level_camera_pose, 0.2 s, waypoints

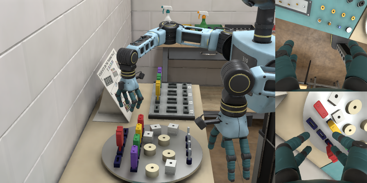R -46 649 1278, 1 100 1, 72 -1 -70, 46, tips 19 -31 131, 19 31 131, -19 31 131, -19 -31 131. L 218 505 690, 0 100 0, -16 0 99, 112, tips 19 66 131, 19 -66 131, -19 -66 131, -19 66 131. Base. Camera 843, -1 42 91, 100 2 0
R489662570501600501572499430046t500500500i500500500m500500500r500500500 L555626423500600500484500599112t500500500i500500500m500500500r500500500 B500500500

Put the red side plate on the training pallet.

R479668542500600500599500489047
